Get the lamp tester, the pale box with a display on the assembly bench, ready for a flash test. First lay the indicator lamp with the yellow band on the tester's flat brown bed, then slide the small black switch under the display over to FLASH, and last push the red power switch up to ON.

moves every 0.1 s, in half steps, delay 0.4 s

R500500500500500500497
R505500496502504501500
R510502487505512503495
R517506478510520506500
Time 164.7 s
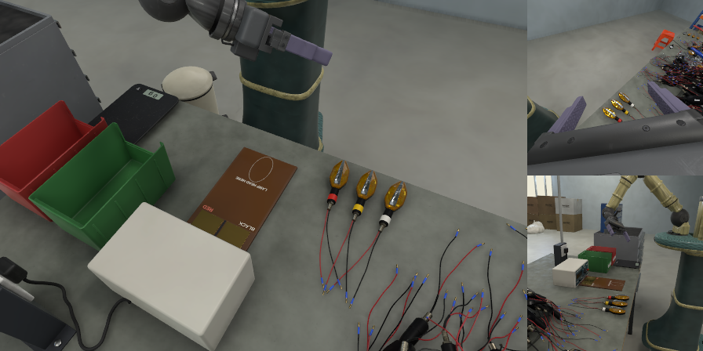C552 R518584379587549509529465411110e478491418

R524508470513528510495
R528510463515532513500
R527510460515532513494
R528510459514532515500
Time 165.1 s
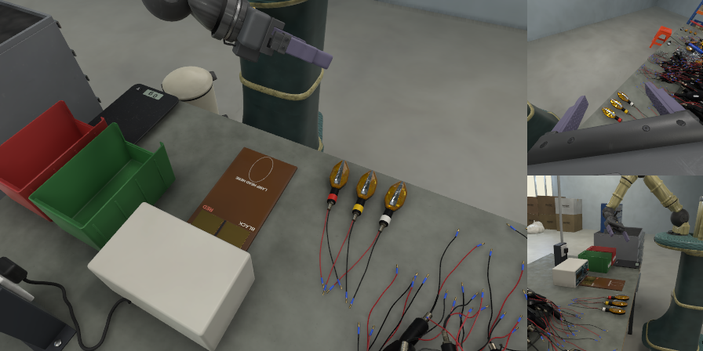C552 R520585377586551504523469408102e480491418

R528508459514532515495
R529506461514532515500
R528508463513532514494
R528510463512534516500
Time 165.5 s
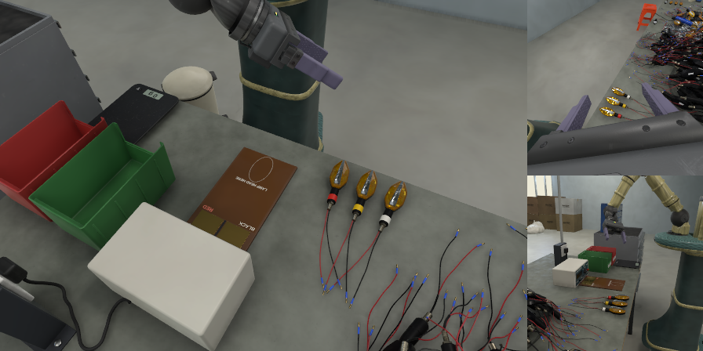C552 R526588368580560491503482402091e486489419

R527510465512534516495
R525510468511534513500
R524512470509534512495
R526514471507536511500e549500507
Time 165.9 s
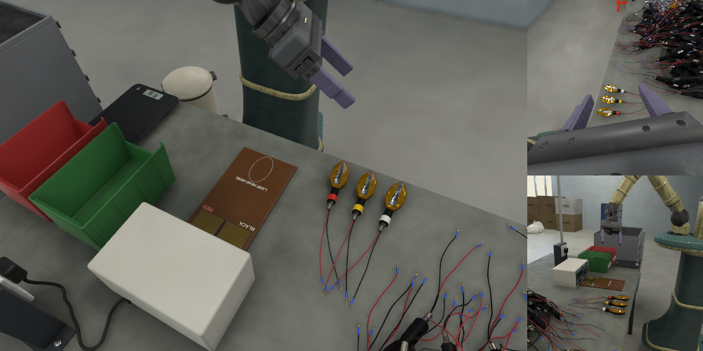C552 R532590360569570479480491402080e495487421

R527516474507536511495
R524518479507536511500
R521520480506536510495
R519522483504538509500
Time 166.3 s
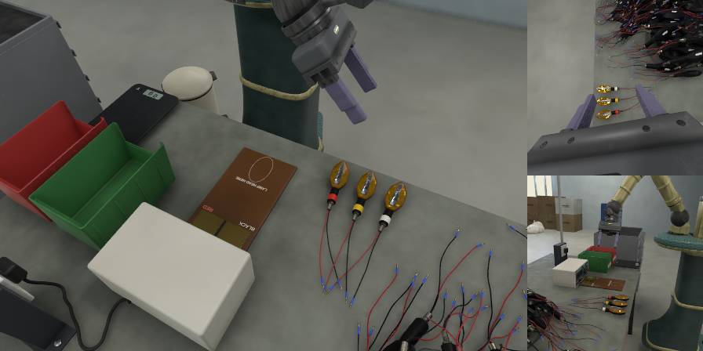C552 R538592353555577469456495410070e504487422

R520526486502538508500
R520528489500538507500
R519530490499538506500
R516534496500538504500e571526509
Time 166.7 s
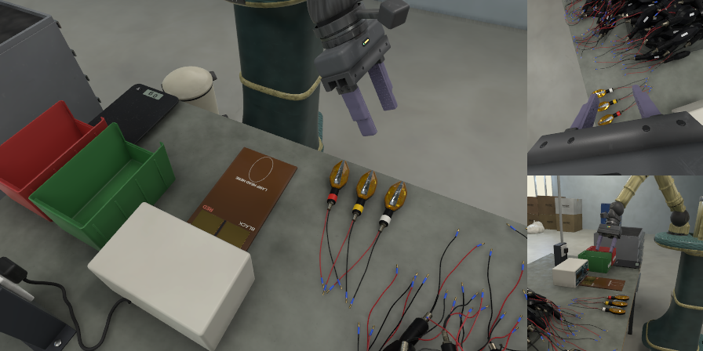C552 R542597349539583460434495425060e513488423

R514536499498538503500e603534522
R517540503495536504500e615544532
R515542506494538503500
R511546509493538500500
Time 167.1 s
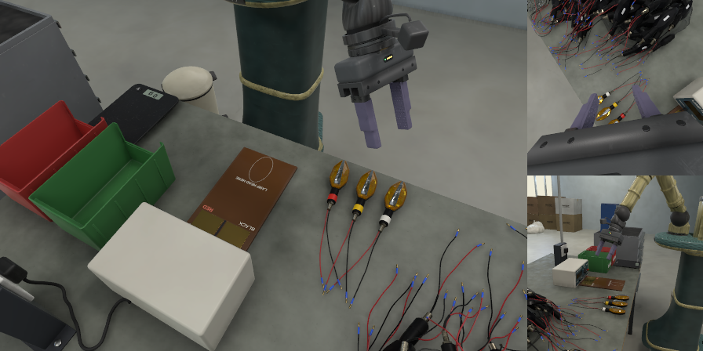C552 R546604346523584451416492447060e524492424

R511548513491538499500
R511552518491538499500
R508556523491536499500
R506560526490536497500e587592553
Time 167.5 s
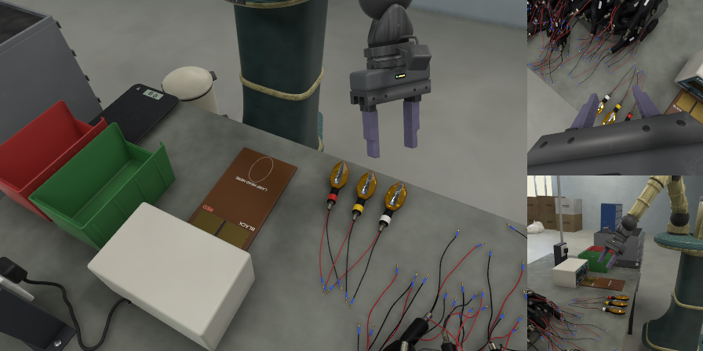C552 R549613348507583444405489472060e548503430

R504564530489536496500e581598556
R503564534489536496500e565594551
R501566535490538494500e551584548
R500566537492538493500e536574534
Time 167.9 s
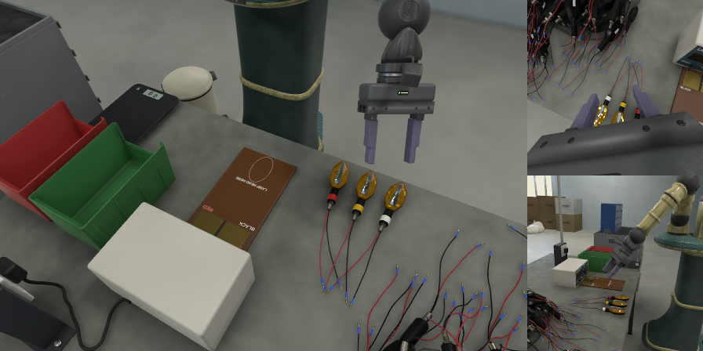C552 R551625352491579439401489500060e567520440

R500564537493536492500
R501554531495532493500
R499540525497524494500
R501524514499516495500
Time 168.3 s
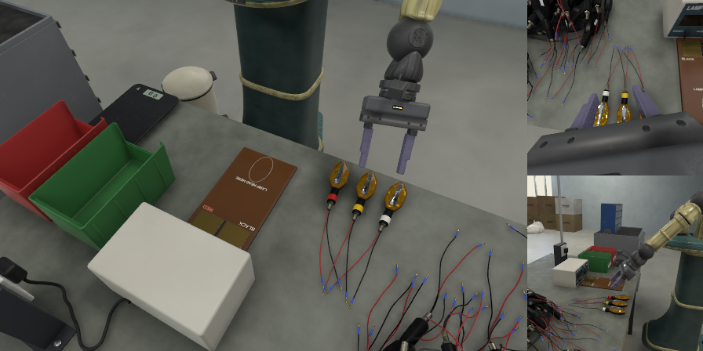C552 R551639360477575437404494528060e579539450

R500510507
hold
hold
hold
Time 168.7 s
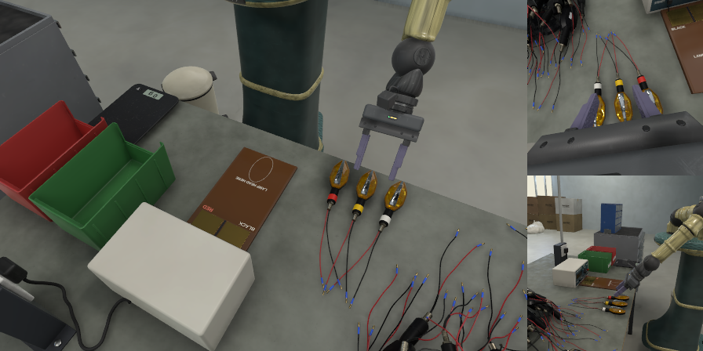C552 R551648365469574440411500545060e581546452

R500502500500500500493
R495514493
R486528485500498500489
R479542476
R475548472
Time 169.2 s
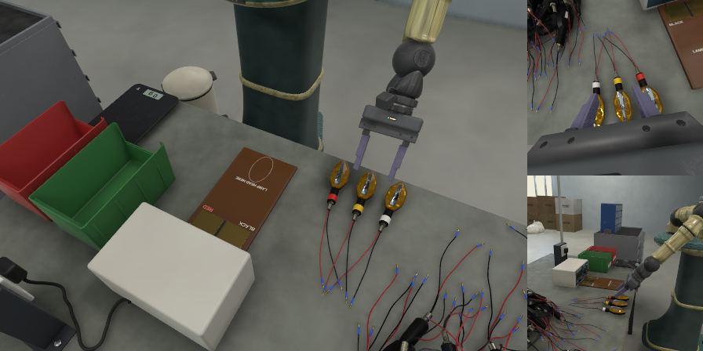C552 R551648365469574440411500546060e581546451

R478546471
R482540471
R488530477
R491522483
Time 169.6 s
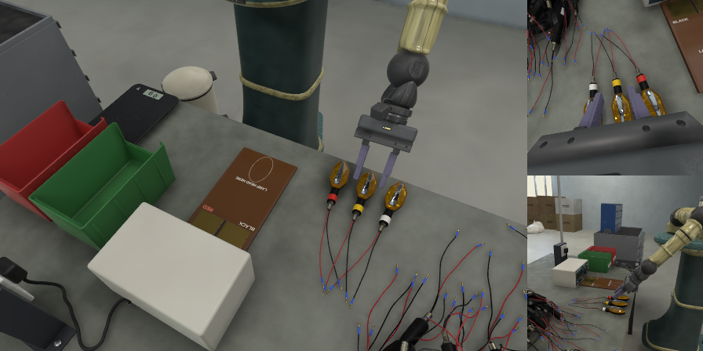C552 R548655361469574440411500545043e579555447

R494516487
R494512490
R497506494
hold
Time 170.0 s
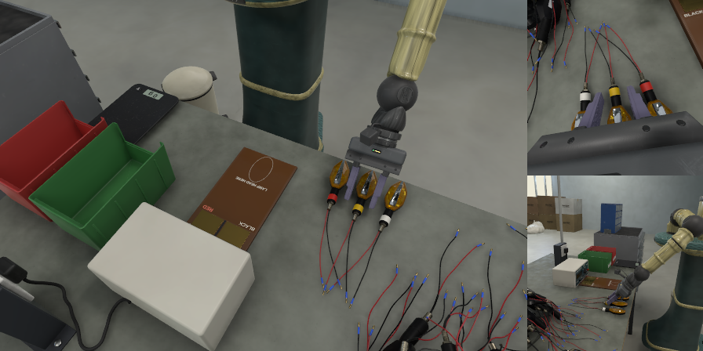C552 R545663356469574440411500545043e577562442

hold
R499498502500500500460
R500500500500500500460
R500500500500500500460
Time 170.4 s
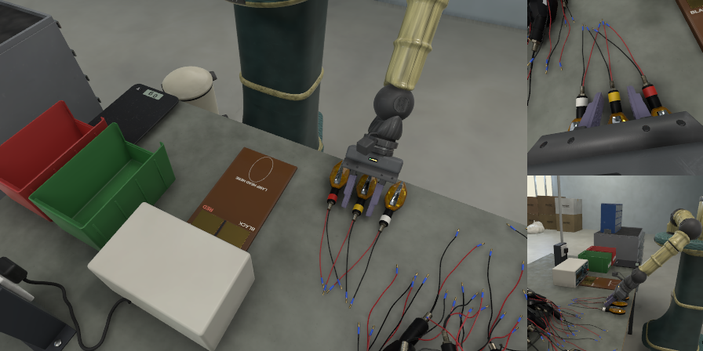C552 R544666354470574440411500545043e576563440

R500500500500500500480
hold
hold
hold
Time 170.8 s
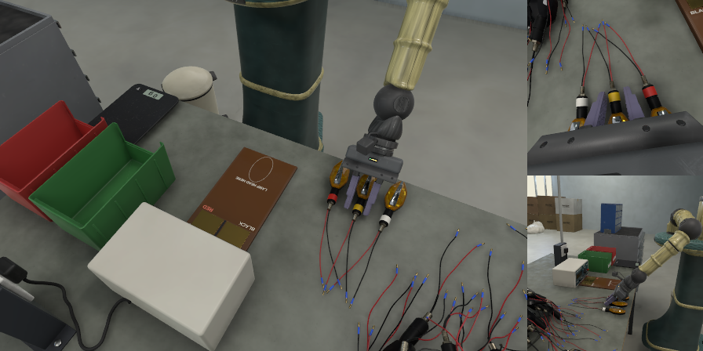C552 R544665354470574440411500545018e576563440

hold
R500476500
R500450500
R499420502
R497400501
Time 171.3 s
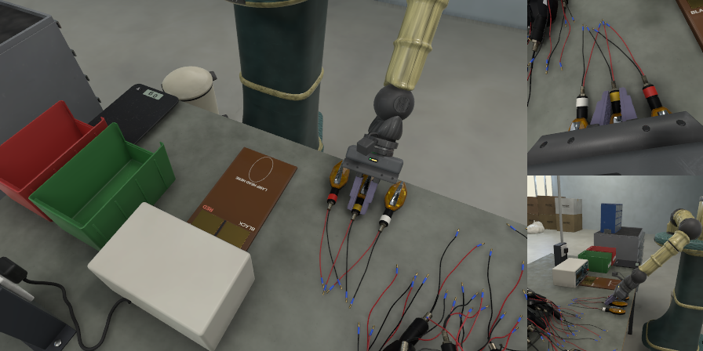C552 R544665354470574440411500545017e576563440

R490390501
R476392502
R454406504
R432422507e485438505
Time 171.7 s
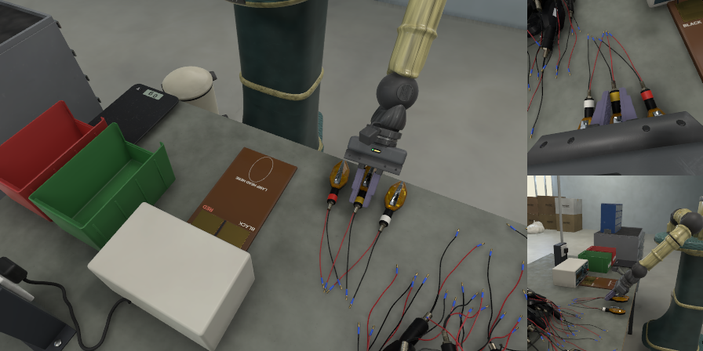C552 R544653354470574440411500545017e576549441

R410446508500502500500e494476503
R398466508e501508498
R391484509
R390492510500502500500
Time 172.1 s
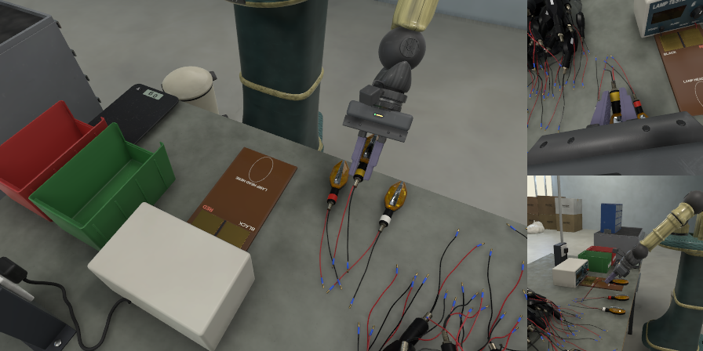C552 R537631354470574440411500545017e573530442

R388496509
R391496509499502502500
R396498509499502502500
R403498509
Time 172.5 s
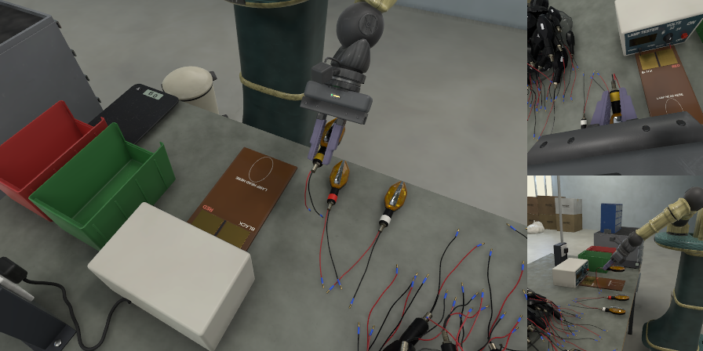C552 R515625357469574441411500546017e573535440

R417496508500502500500e472528456
R433496508
R455498506
R468498503
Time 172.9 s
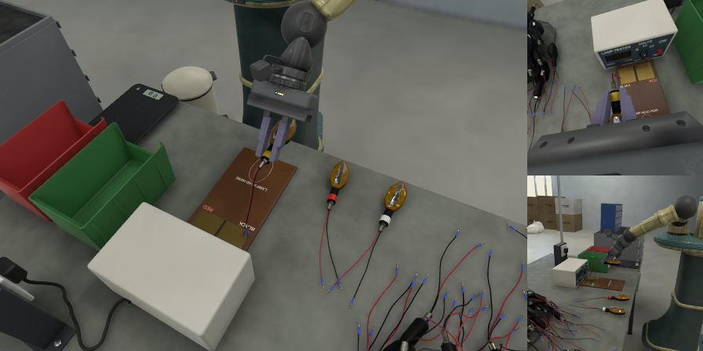C552 R492624359468574441412500547017e568543430

R483498502
hold
hold
hold
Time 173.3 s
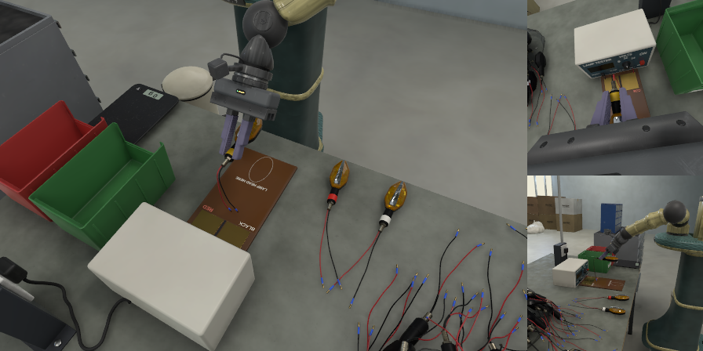C552 R479624360468574441412500548017e563547423

hold
hold
hold
R500500500
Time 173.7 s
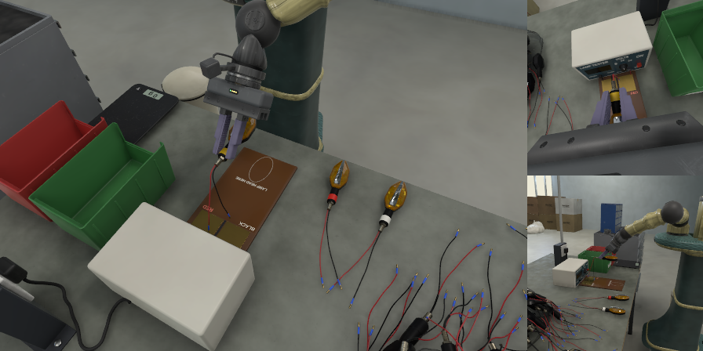C552 R478624360468574441412500548017e563547423

hold
hold
R503518506
R506540513
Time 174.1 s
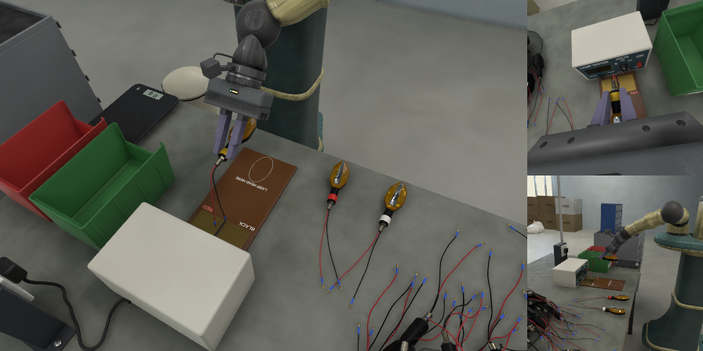C552 R478624360468574441412500548017e563547423

R511564520e518570513
R516582525
R516594528
R515594530e514590529
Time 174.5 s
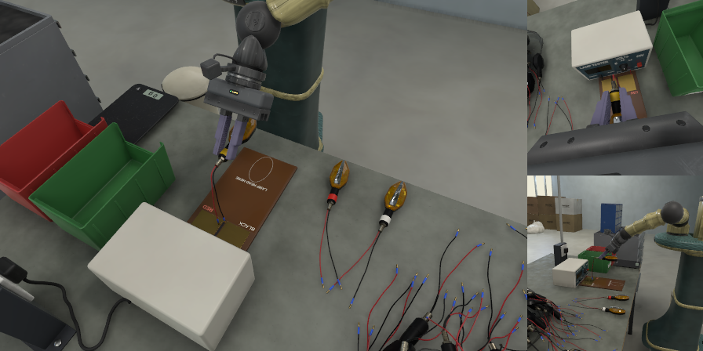C552 R478627361468574441412500548017e563551423

R515588527e515594539
R513578521e510594543
R506560513e503570532
R502542504e496540514
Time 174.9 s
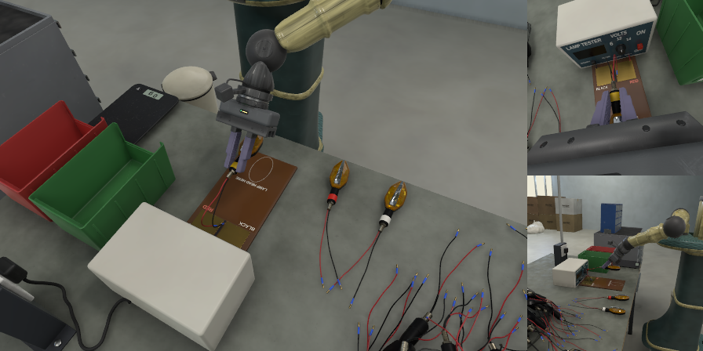C552 R481645366468574441412500548017e567570428

R500528500e495518501
R500520500500502500521
R499510502
hold
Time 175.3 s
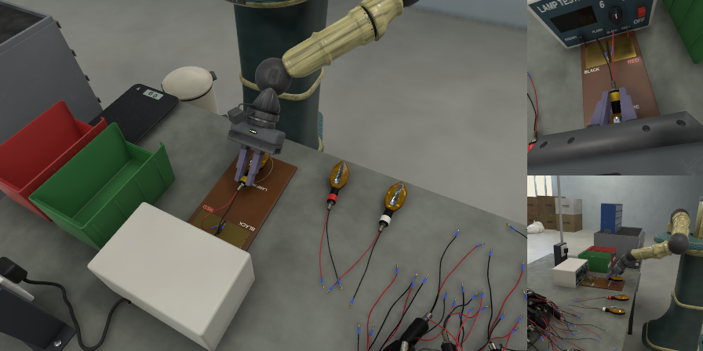C552 R483660370468574441412500548017e568585435

hold
hold
hold
hold
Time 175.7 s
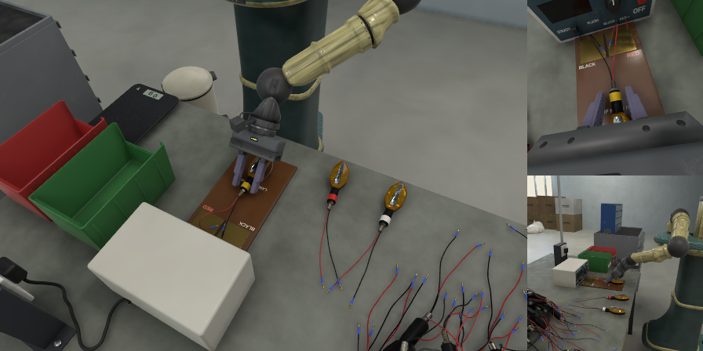C552 R483664370467574441413500549038e567587435

R500478500e505492503
R501456494e509486505
R503448467499500502500e502472489
R504456438496500502481e493464473
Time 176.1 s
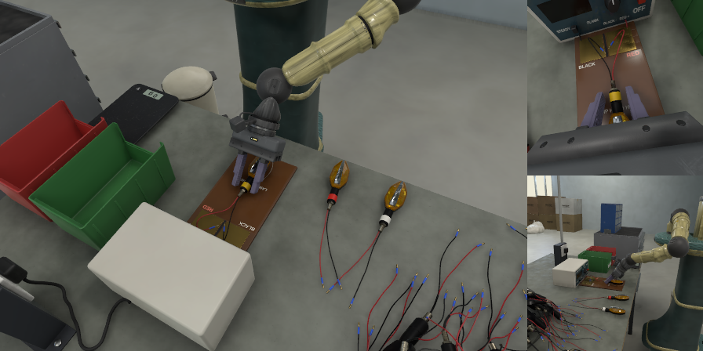C552 R483664370467574441413500549038e567586435

R507476412494500503500e482472464
R507496400493500505472e471486458
R509506397493500505500e467496458
R509508401492500502500
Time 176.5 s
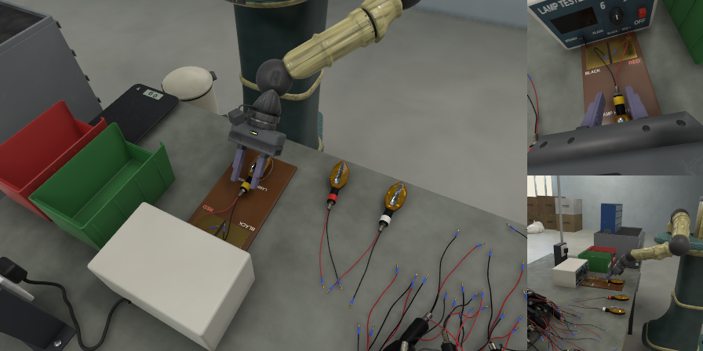C552 R484655365467573441413500549038e568581433

R507506421494500503500
R506504446496500502500
R503502474497500501500
hold
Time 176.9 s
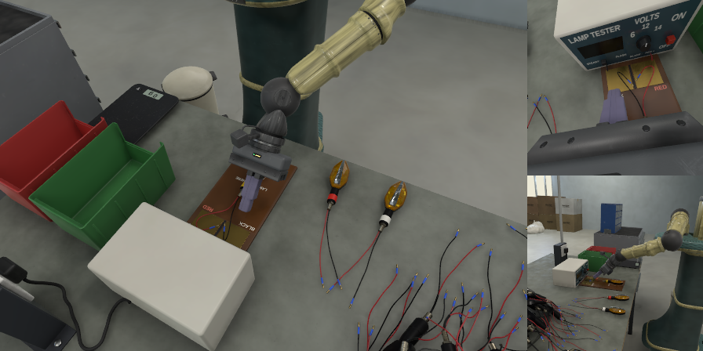C552 R485654344465569437413500549000e561579424

R500498500
hold
R499502497
R493514484
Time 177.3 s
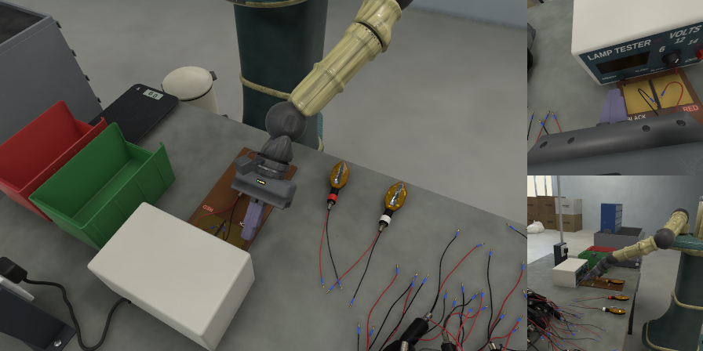C552 R486655334464567436413500549000e558578420

R485526470
R481528466
R484522472
R485512489
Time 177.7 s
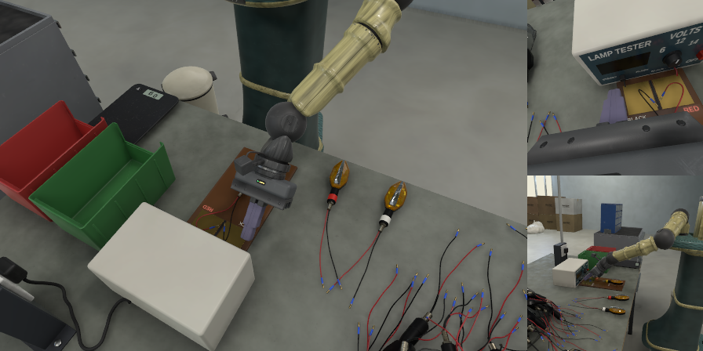C552 R486656334464567435413500549000e556579419

R481504505
R480500511
R479498513
R482498511e497502498
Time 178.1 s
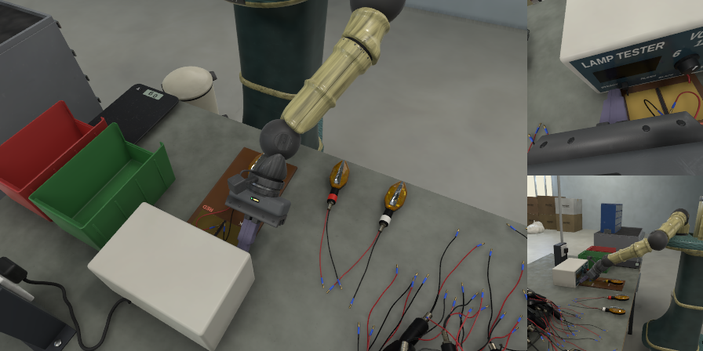C552 R482661327464567435413500549000e550582415

R487498506e496496495
Re498496496
hold
hold
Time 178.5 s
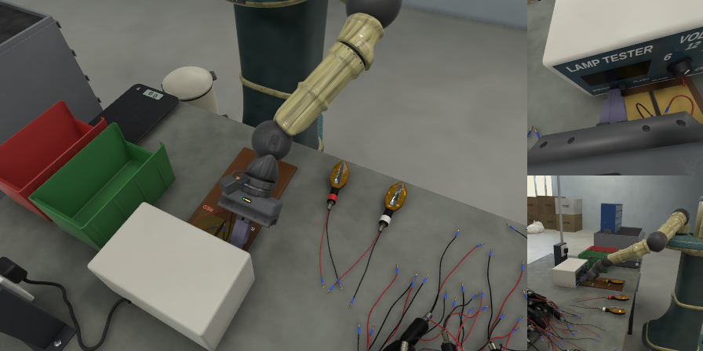C552 R478661329464567435413500549000e550583415

hold
R506492513
R512486528e530508529
R497476549500504500500e536508534
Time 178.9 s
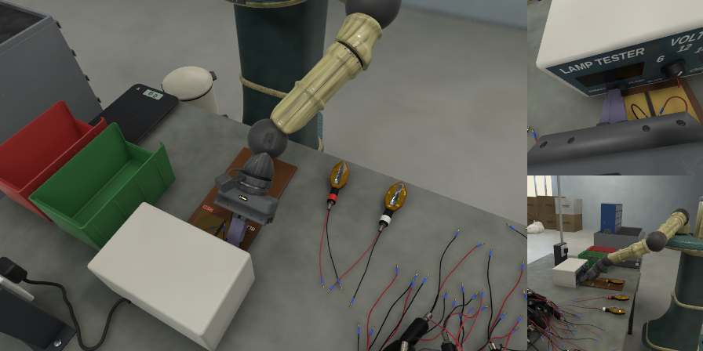C552 R477661330464567435413500549000e549583414

R474472561500510500500
R444480558500522500500
R423490546500532500500e489492487
R413496540500538500500e476490474
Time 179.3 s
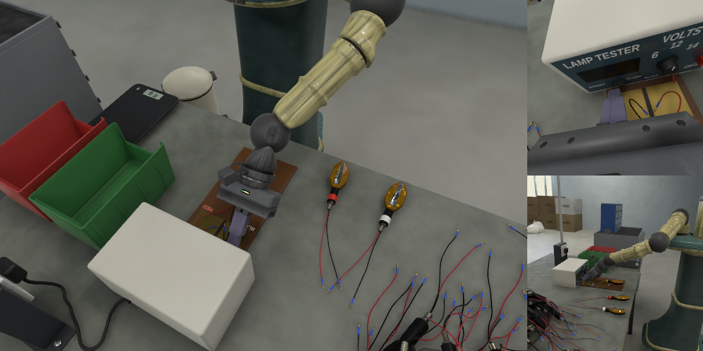C552 R478658335463567436413500550000e554584419

R414496538500536500500e469478466
R431496532500528500500e469472466
R452496523502520501500e476476474
R477498512502512501500e488490489
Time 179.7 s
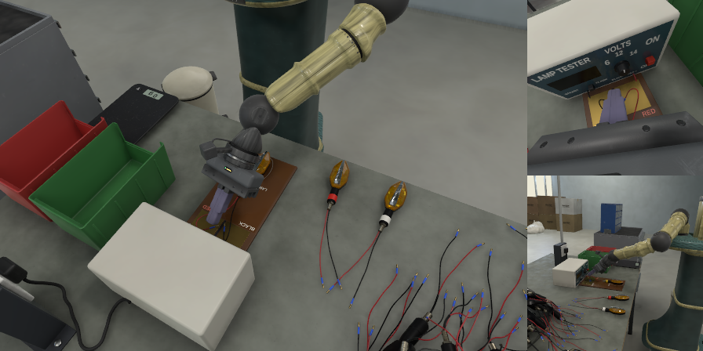C552 R463655346451567445425500567000e553582417

Re497500498
hold
hold
R487514490
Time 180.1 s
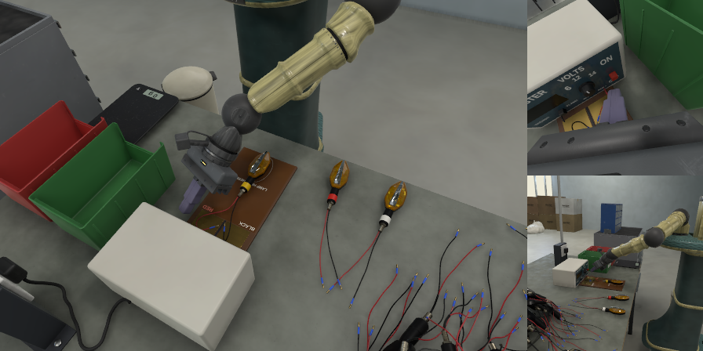C552 R453655351442567453437500578000e548578412

R475528483
R472532481
R478524483e469510482
R487506490
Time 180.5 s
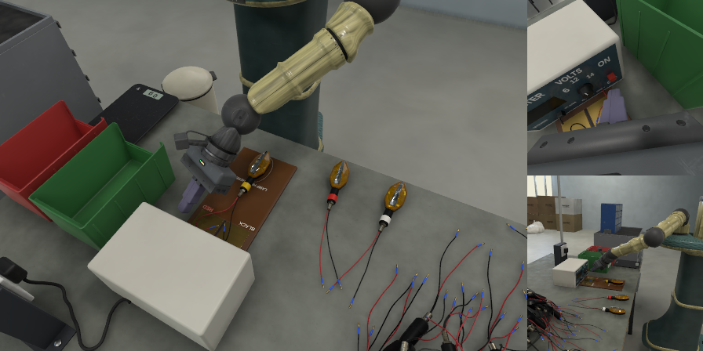C552 R452656351442567454437500578000e547579411

R495488497
R500478500
R502476501
R500476500
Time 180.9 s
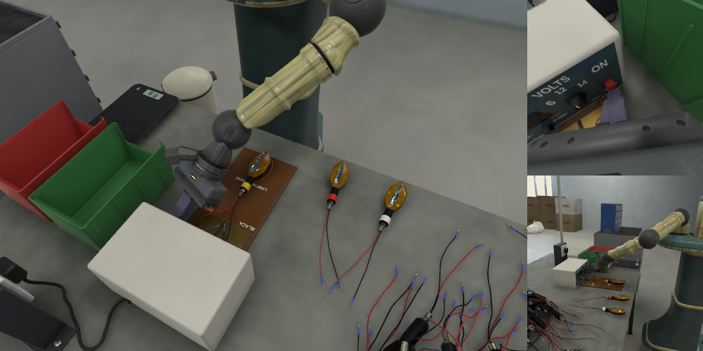C552 R447661347442567454437500578000e540581408

R500484500
hold
hold
hold
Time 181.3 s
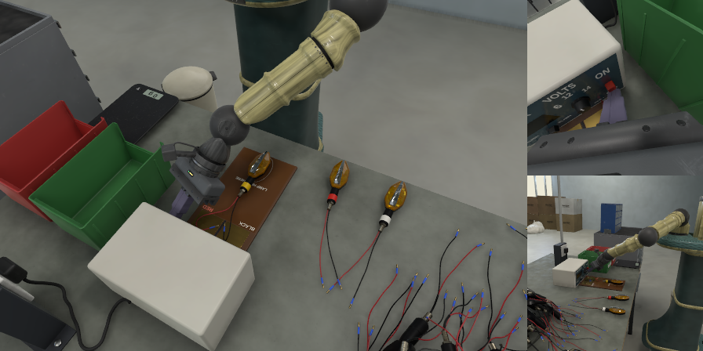C552 R447657347442567454437500578000e541578407

R513500514
R529498530500500500532e539512529
R546478540
R556454544501500498540
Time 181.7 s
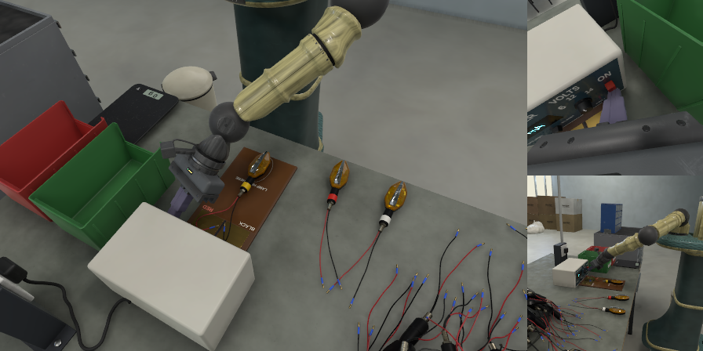C552 R447656347442567454437500578000e541577407

R559436538502500497540
R554432531502500497537
R542444524502500497500
R529462517
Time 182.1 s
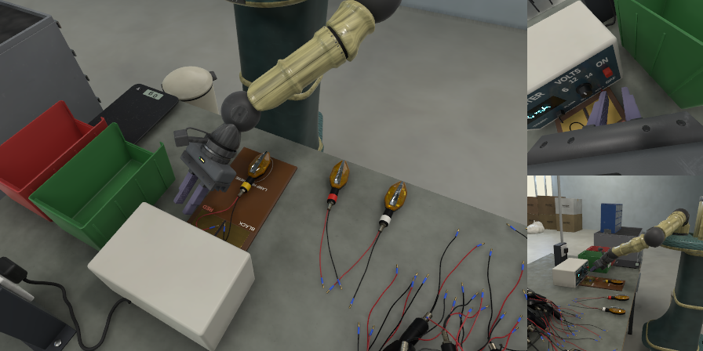C552 R456651355443567454437500578043e552574414

R514480508503500499500
hold
hold
R500500500
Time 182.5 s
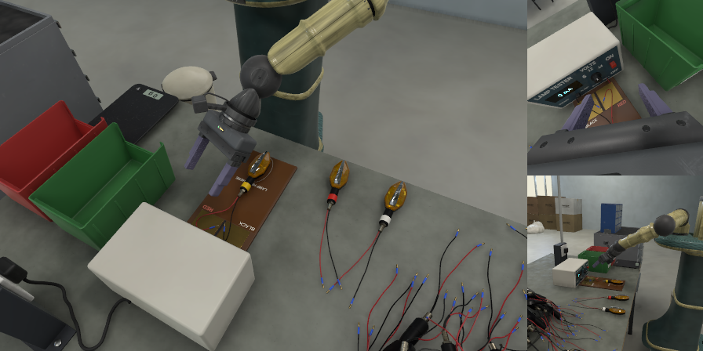C552 R465639360444569454437501578080e559560419

hold
hold
hold
R500500500
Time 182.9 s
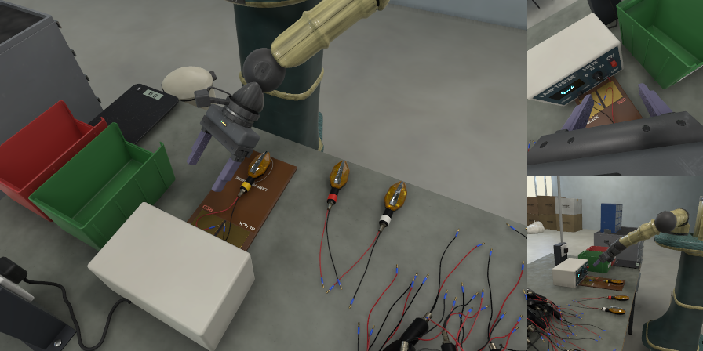C552 R466638360444570455437500578080e559558418

hold
hold
hold
hold
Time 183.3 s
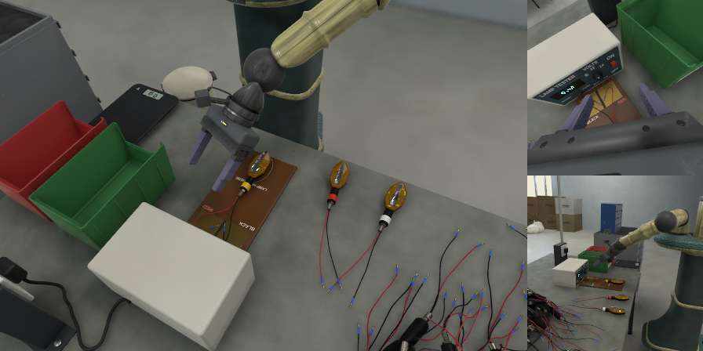C552 R466638360444570455437500578080e559558418

hold
hold
hold
hold
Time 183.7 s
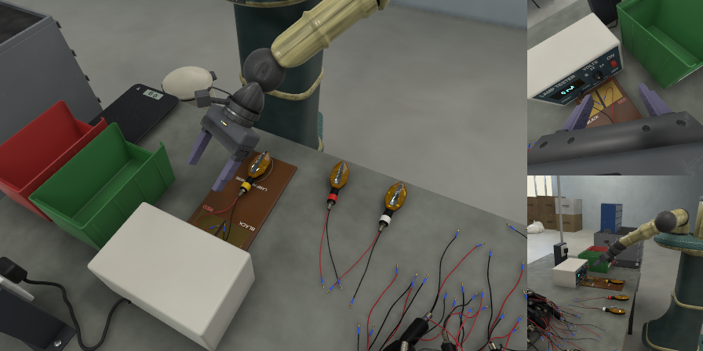C552 R466638360444570455437500578080e559558418

done
